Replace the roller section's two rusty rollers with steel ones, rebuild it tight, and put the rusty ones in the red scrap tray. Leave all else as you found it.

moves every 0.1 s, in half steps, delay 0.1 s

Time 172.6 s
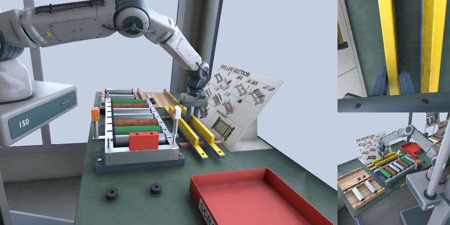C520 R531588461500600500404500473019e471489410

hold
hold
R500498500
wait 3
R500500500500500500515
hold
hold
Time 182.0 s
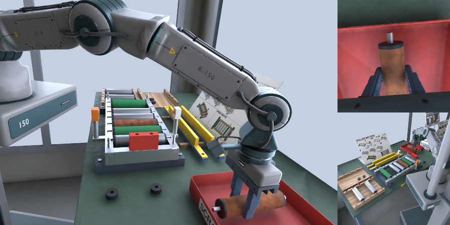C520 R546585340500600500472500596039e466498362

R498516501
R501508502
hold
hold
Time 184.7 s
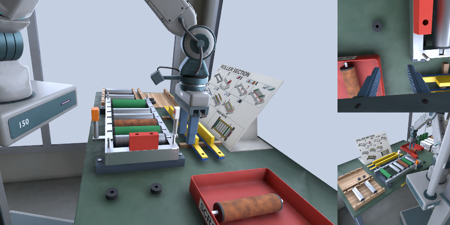C520 R515561371500600499472501596049e444447375

R405498594
R407498593501502502500
R409500592
R407502593
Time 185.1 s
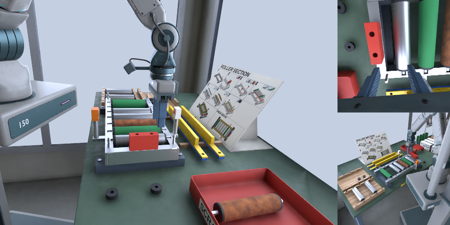C520 R494560393500600500473500596049e435437385

R407506593
R408510590
R421516577
R440522560
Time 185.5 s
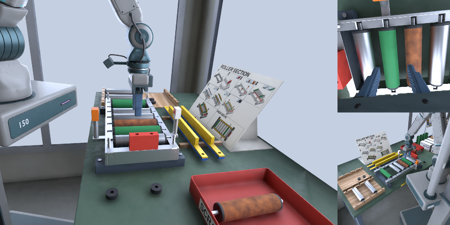C520 R475561411500600499473501596049e427431396

R465528534
R486530513e522512505
R498522501
hold
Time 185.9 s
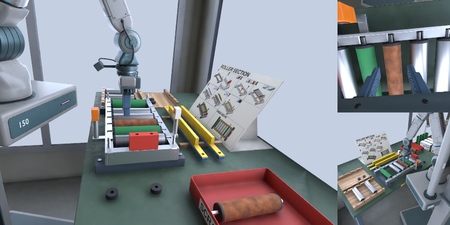C520 R467566420500600499473501596049e428431401

hold
hold
R500500500
R503506501
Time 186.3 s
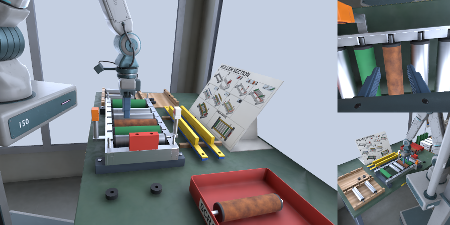C520 R467567419500600500473500596049e429432401

R510526502
R514542502
R510548502
R503542501
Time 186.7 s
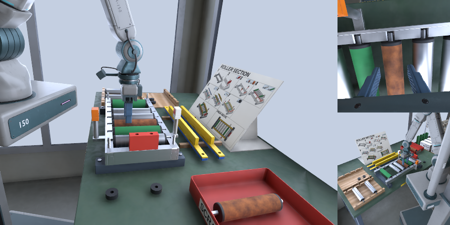C520 R469573420499600500473500596049e434435402

R499532498
R500522500
R500510500
hold
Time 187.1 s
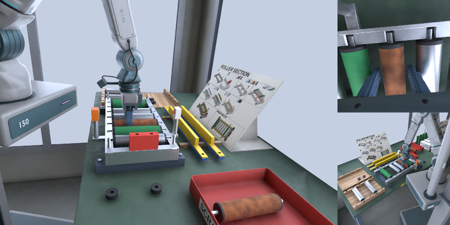C520 R469579420500600500473500596049e440439404

hold
R500500500500500500460
R500500500500500500460
R500500500500500500460
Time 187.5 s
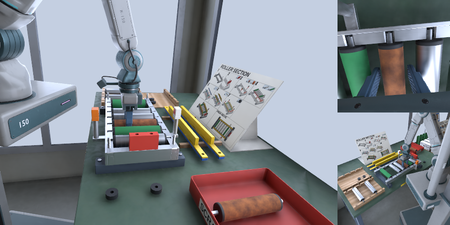C520 R469579420500600500473500596039e440439405

R500500500502500499490
R500500500502500499490
R500500500500500500490
R500500500499500498500
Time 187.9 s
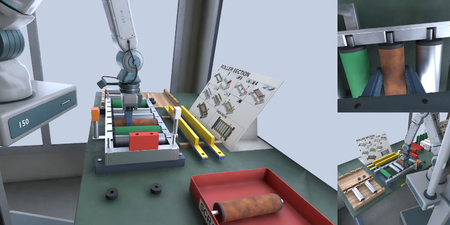C520 R469579420499600500473500596039e440439404

hold
hold
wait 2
R500478500
R500454500
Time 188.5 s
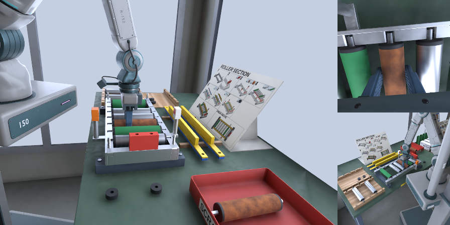C520 R469579420500600500473500596039e440439405

R502426499
R506410495
R521392483
R537386467
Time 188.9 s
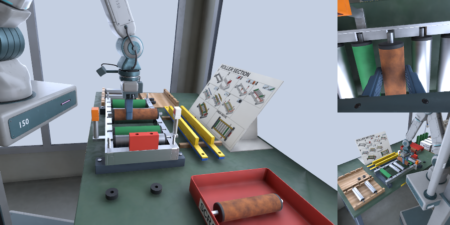C520 R469567420500600500473500596039e430432400

R561406447
R581436428
R598470413
R604488406
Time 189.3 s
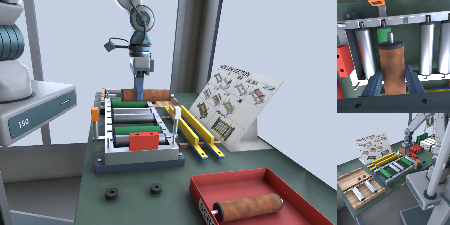C520 R480548410500600500473500596039e421427394

R606500406
R608502405
R606506406499498498500
R605510404
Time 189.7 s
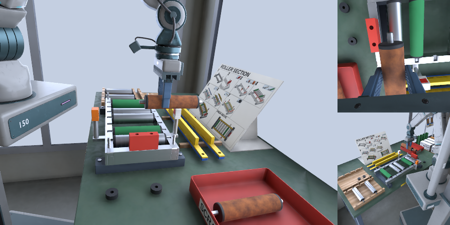C520 R501547391499600500473500596039e432435385

R604518406
R605526408
R601538410
R596552413
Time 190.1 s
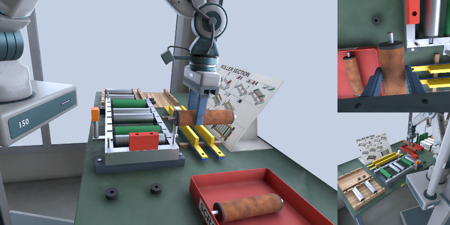C520 R519550374499600500472499596039e446449375

R582572426
R567586441
R545582463
R523566483
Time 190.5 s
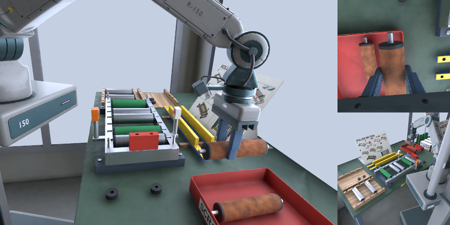C520 R539564356499600500472499596039e459471368

R507540497
R503520501
R501506502
hold
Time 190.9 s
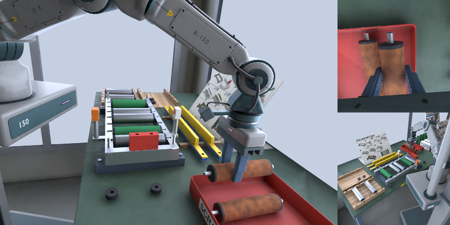C520 R542574354500600500472500596039e463480367

hold
hold
hold
R498516501
R498534501
